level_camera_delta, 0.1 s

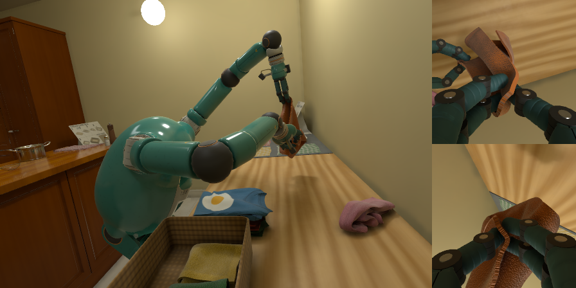R 283 198 902, 52 45 73, -81 52 26, 0, tips 0 -7 146, 12 6 147, -12 6 148. L 284 34 971, 20 97 13, 46 -21 86, 0, tips 0 9 146, 12 -4 147, -12 -3 147. Base. Camera 1156, -2 18 98, 99 12 0

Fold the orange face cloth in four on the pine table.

R499494494496502502500t500519490i500487494m500484492 L502500503501507499500t500481491i500514493m500514493 B500500500
